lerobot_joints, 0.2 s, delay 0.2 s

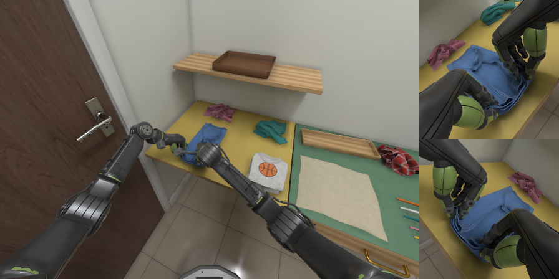R joints 37 1 -47 84 2 -74 53, 556 45 37, 9 17 -98, 100 -1 9, 0, tips 16 37 125, 23 51 126, 4 53 126, -13 47 122, -28 49 109. L joints 45 19 -28 65 64 -70 -33, 594 125 37, -8 -18 -98, -66 75 -9, 0, tips 16 -37 125, 22 -52 126, 4 -53 125, -12 -47 121, -27 -49 110. Torso joints 368. Base. Head 0 44. Camera 106 1 601, 72 -1 -69, -1 -100 0
{"right_j1.pos": 37.1, "right_j2.pos": 1.3, "right_j3.pos": -46.8, "right_j4.pos": 84.3, "right_j5.pos": 2.1, "right_j6.pos": -74.1, "right_j7.pos": 52.5, "right_grip.pos": 0, "right_thumb_x.pos": 15.7, "right_thumb_y.pos": 36.8, "right_thumb_z.pos": 125.3, "right_index_x.pos": 23.1, "right_index_y.pos": 50.7, "right_index_z.pos": 125.6, "right_middle_x.pos": 4.0, "right_middle_y.pos": 52.8, "right_middle_z.pos": 125.8, "right_ring_x.pos": -12.8, "right_ring_y.pos": 47.2, "right_ring_z.pos": 122.0, "right_little_x.pos": -27.9, "right_little_y.pos": 48.8, "right_little_z.pos": 108.7, "left_j1.pos": 44.7, "left_j2.pos": 19.2, "left_j3.pos": -28.1, "left_j4.pos": 64.6, "left_j5.pos": 64.4, "left_j6.pos": -69.6, "left_j7.pos": -33.3, "left_grip.pos": 0, "left_thumb_x.pos": 15.7, "left_thumb_y.pos": -37.1, "left_thumb_z.pos": 125.2, "left_index_x.pos": 22.4, "left_index_y.pos": -51.6, "left_index_z.pos": 126.1, "left_middle_x.pos": 3.9, "left_middle_y.pos": -52.9, "left_middle_z.pos": 124.5, "left_ring_x.pos": -12.3, "left_ring_y.pos": -47.2, "left_ring_z.pos": 121.4, "left_little_x.pos": -27.1, "left_little_y.pos": -49.1, "left_little_z.pos": 109.5, "t1.pos": 368.3, "forward.pos": 0.0, "left.pos": 0.0, "turn_left.pos": 0.0, "pan.pos": -0.4, "tilt.pos": 43.6}

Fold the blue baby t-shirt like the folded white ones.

{"right_j1.pos": 37.5, "right_j2.pos": 1.2, "right_j3.pos": -46.1, "right_j4.pos": 84.5, "right_j5.pos": 2.6, "right_j6.pos": -74.8, "right_j7.pos": 52.5, "right_grip.pos": 0, "right_thumb_x.pos": 16.4, "right_thumb_y.pos": 55.7, "right_thumb_z.pos": 118.6, "right_index_x.pos": 20.4, "right_index_y.pos": 39.4, "right_index_z.pos": 120.7, "right_middle_x.pos": 4.3, "right_middle_y.pos": 47.8, "right_middle_z.pos": 123.5, "right_ring_x.pos": -12.7, "right_ring_y.pos": 47.9, "right_ring_z.pos": 121.9, "right_little_x.pos": -27.9, "right_little_y.pos": 48.8, "right_little_z.pos": 108.7, "left_j1.pos": 45.4, "left_j2.pos": 19.1, "left_j3.pos": -28.3, "left_j4.pos": 64.7, "left_j5.pos": 63.8, "left_j6.pos": -70.2, "left_j7.pos": -32.0, "left_grip.pos": 0, "left_thumb_x.pos": 16.5, "left_thumb_y.pos": -55.6, "left_thumb_z.pos": 118.5, "left_index_x.pos": 20.4, "left_index_y.pos": -41.3, "left_index_z.pos": 121.8, "left_middle_x.pos": 4.1, "left_middle_y.pos": -50.2, "left_middle_z.pos": 123.4, "left_ring_x.pos": -12.1, "left_ring_y.pos": -46.9, "left_ring_z.pos": 122.1, "left_little_x.pos": -27.1, "left_little_y.pos": -49.0, "left_little_z.pos": 109.5, "t1.pos": 368.3, "forward.pos": 0.2, "left.pos": -0.1, "turn_left.pos": 0.0, "pan.pos": -0.5, "tilt.pos": 43.7}
